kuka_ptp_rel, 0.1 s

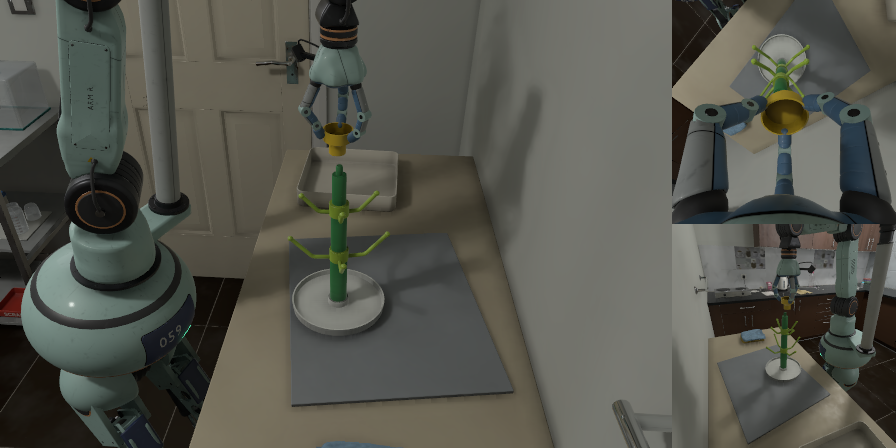R joints -37 -2 95 -4 81 -9, 321 227 408, -1 1 -100, 69 72 0, 46, tips 0 -30 145, 27 16 146, -27 17 146. Torso joints 284. Base. Camera 725 -580 818, -37 74 -56, 89 45 0

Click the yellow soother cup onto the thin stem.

PTP_REL {A1 0.46, A2 0.00, A3 -0.10, A4 0.05, A5 0.07, A6 -0.47}
GRIP(31.8)
